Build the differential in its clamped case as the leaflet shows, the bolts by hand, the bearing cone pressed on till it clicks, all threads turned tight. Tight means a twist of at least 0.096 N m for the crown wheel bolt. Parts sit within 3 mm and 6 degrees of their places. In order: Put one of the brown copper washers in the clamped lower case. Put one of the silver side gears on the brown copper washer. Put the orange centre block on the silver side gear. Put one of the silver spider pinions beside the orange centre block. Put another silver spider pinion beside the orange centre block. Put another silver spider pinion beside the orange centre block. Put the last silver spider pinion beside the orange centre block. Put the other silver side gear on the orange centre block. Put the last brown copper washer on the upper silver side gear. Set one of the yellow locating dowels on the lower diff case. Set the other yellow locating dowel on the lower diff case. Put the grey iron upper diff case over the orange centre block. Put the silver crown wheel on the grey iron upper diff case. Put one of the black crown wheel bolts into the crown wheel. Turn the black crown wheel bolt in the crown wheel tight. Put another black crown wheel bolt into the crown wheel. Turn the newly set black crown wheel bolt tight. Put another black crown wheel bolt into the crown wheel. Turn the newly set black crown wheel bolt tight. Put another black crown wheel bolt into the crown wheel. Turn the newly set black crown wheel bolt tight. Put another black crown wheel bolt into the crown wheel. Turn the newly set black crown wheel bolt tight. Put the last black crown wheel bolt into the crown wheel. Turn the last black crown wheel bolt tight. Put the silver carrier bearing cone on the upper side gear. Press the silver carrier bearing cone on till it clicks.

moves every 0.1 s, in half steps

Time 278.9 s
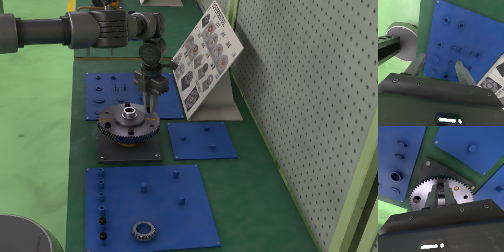C533 R488719610500600500570500429016e459629560 L438705679500600500598500520075e410614727

R499502499500580500500
R499502499500548500500
R499502499500526500511
hold
hold
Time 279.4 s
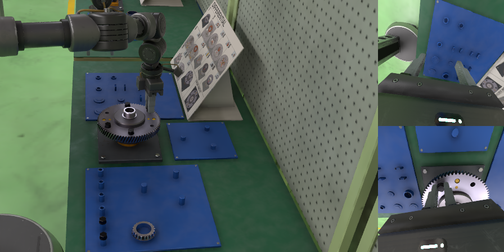C533 R488719610500600500535500406016e460630560 L438705679500600500598500520075e410614727

hold
R500500500500490500500
R500500500500450500500
R500498500500404500500e500472506
R500498500500378500500
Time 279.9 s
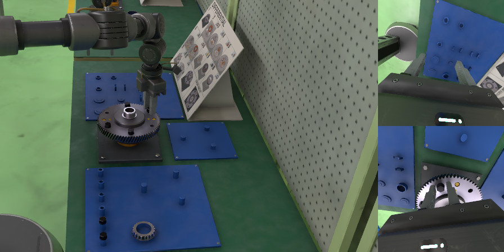C533 R488719610500600500564500423027e459628560 L438705679500600500598500520075e410614727

R500498500500374500500
R500500500500372500500
R500500500500374500500
R500500500500372500500e497484505
R499500499500372500500e499494501
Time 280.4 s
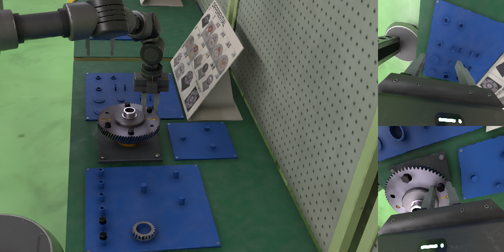C533 R488719610500600500597500524027e458622563 L438705679500600500598500520075e410614727

R500498500500374500500e500500500
R500498500500374500500e500502500
R500500500500374500500e501502499
R500500500500374500500e501500499
R500500500500374500500e501500499
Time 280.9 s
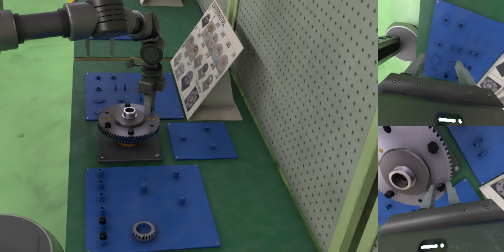C533 R488719610500600500520500598027e458622562 L438705679500600500598500520075e410614727

R500500500500374500500e501500499
R501500499500372500500e501498499
R501500499500372500500e501498499
R500500500500372500500e501500499
R499498501500372500500e500498500
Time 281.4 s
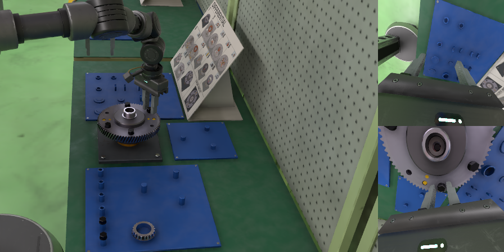C533 R488719610500600500420500560027e458622563 L438705679500600500598500520075e410615727

R500500500500374500500e500500500
R500500500500372500500e500500500
R499500499500374500500e499498501
R499500499500376500500e499496501
R500500500500396500500
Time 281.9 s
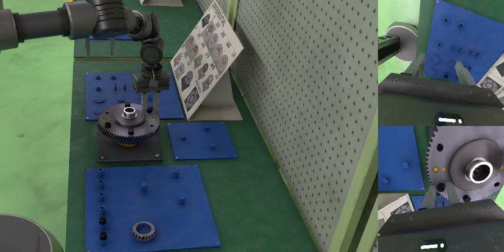C533 R488719610500600500411500455027e458621563 L438705679500600500598500520075e410614727

R500500500500422500500
R500498500500452500500
R499500499500474500483
R500500500500490500500
R500500500
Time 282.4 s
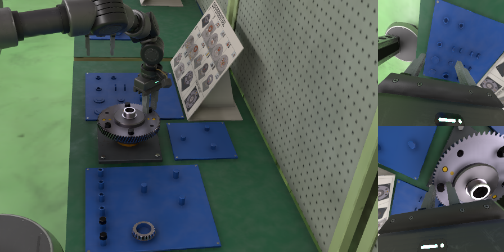C533 R488719610500600500437500423024e458619563 L438705679500600500598500520075e410615727

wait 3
R500500500500500500493
hold
hold
R500500500500550500500
R500500500500600500500
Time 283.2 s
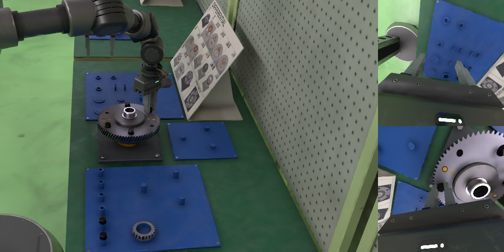C533 R488719610500600500428500430016e458619563 L438705679500600500598500520075e410615727

R500500500500626500500
R500500500500626500500
R500500500500628500500
R500500500500628500500
R500500500500626500500
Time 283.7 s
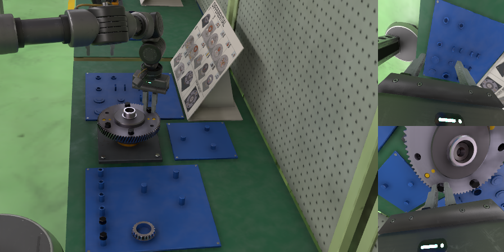C533 R487719610500600499406500534016e459627561 L438705679500600500598500520075e410615727

R500500500500628500500e501512499
R500500500500628500500e500500500
R500500500500628500500e499500499
R500500500500628500500e503504500
R501500499500628500500e503500500
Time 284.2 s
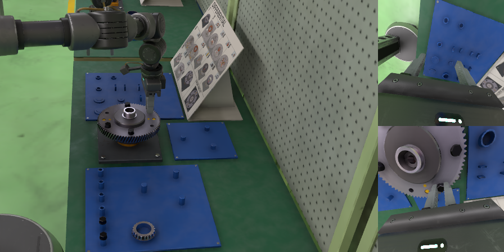C533 R487719610500600500490500600016e459629561 L438705679500600500598500520075e410614727

R501500499499628499500e500496503
R501500499499626499500e497500500
R501500499500628500500e501504499
R501500499500628500500e499500499
R501500499499628499500e497496503
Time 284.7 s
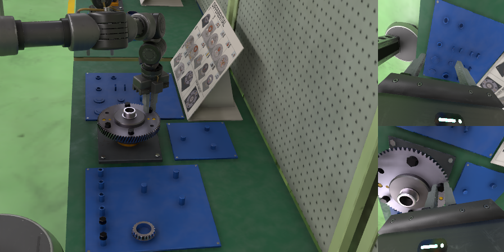C533 R487719610500600500586500551016e459630560 L438705679500600500598500520075e410614727

R501500499499626499500e500500503
R501500499500626500500e499496499
R500500497500626500500e501498499
R500500497500628500500e501500499
R500500497500624500500e500498500
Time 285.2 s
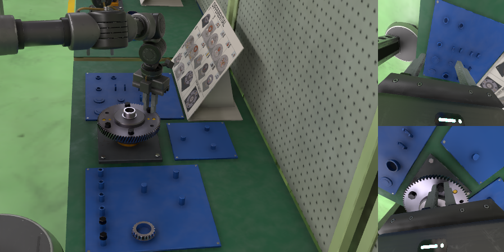C533 R488719610500600500584500445016e460629560 L438705679500600500598500520075e410614727

R499500499500604500500
R499500499500580500500
R499500499500550500500
R499500499500526500511
hold
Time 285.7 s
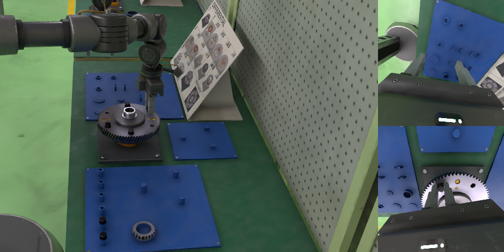C533 R488719610500600500536500407016e460631560 L438705679500600500598500520075e410614727

hold
hold
R500500500500492500500
R500500500500450500500
R500500500500404500500e498474504
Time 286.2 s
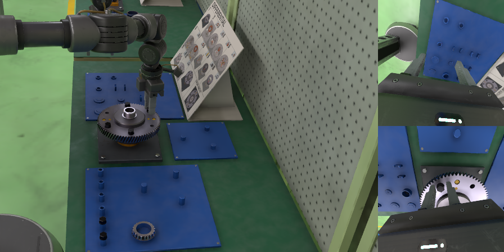C533 R488720610500600500547500412027e460631560 L438705679500600500598500520075e410614727

R499500501500378500500
R500498500500374500500
R500498500500374500500
R500500500500374500500
R500500500500372500500
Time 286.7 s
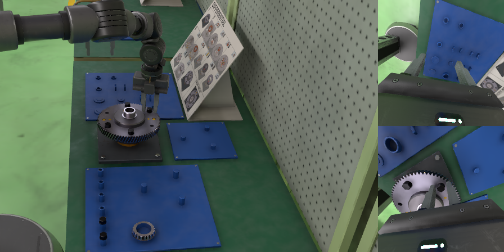C533 R488720610500600500600500502027e459623562 L438705679500600500598500520075e410614727

R500498500500374500500e495484507
R499498499500372500500e500496500
R499500499500372500500e503506495
R501498499500374500500e501502499
R500502500500372500500e501506499
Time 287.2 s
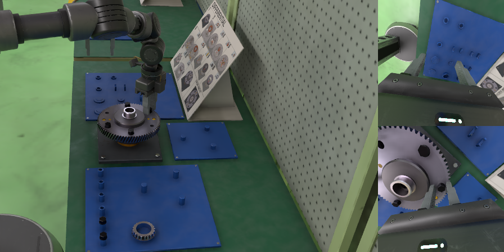C533 R487720610500600500541500591027e458622563 L438705679500600500598500520075e410615727

R501498501500374500500e501496501
R499502499500374500500e499498501
R500498500500374500500e501498499
R500500500500372500500e500502500
R501498499500374500500e500496500
